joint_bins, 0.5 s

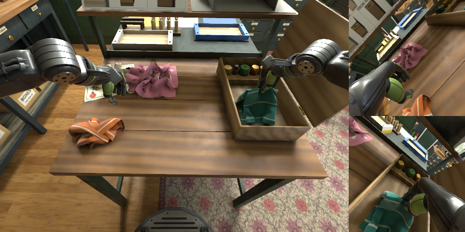R joints 88 64 -90 99 65 -58 43, 556 -321 109, 1 0 -100, 100 -1 1, 0, tips 15 36 124, 22 48 125, 6 50 126, -13 47 122, -27 49 109. L joints 92 58 -87 123 64 -70 53, 468 192 147, 1 0 -100, -96 27 -1, 29, tips 15 -25 124, 21 -69 125, 4 -69 125, -13 -69 122, -27 -71 109. Torso joints 356. Base. Head 0 52. Camera 98 13 521, 61 -1 -79, 0 -100 1

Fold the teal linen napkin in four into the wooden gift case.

119 113 127 102 127 140 121 0 128 128 128 128 128 128 128 128 128 128 128 128 128 128 128 128 128 128 128 128 128 128 77 128 128 128 128 128 128 128 128 128 128 128 128 128 128 128 128 128 128 128 128 128
